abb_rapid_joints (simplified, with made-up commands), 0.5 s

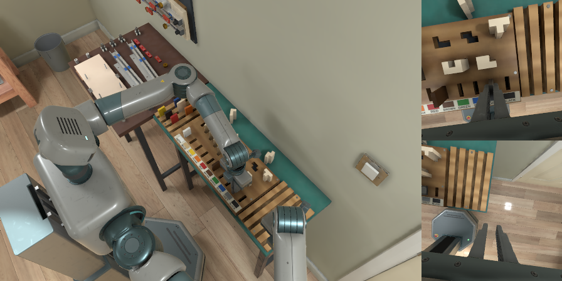R joints 94 82 -81 130 -81 99 -131, 407 -433 167, 0 0 -100, -1 -100 0, 21. L joints 89 -3 -99 97 -92 81 -80, 473 -150 31, 0 0 -100, -1 -100 0, 9. Torso joints 722. Base. Camera 144 -550 1200, 28 46 -84, 80 -60 -6
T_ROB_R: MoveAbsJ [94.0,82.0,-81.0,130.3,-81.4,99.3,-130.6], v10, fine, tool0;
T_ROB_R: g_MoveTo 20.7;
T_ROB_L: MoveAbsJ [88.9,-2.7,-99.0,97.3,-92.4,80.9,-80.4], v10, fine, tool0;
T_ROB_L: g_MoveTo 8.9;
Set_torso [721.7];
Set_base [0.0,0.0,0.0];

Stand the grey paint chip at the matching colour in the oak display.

T_ROB_L: MoveAbsJ [88.7,-2.7,-99.1,97.1,-92.5,80.9,-80.0], v10, fine, tool0;
T_ROB_L: g_MoveTo 41.9;
Set_base [-0.1,-0.1,0.0];
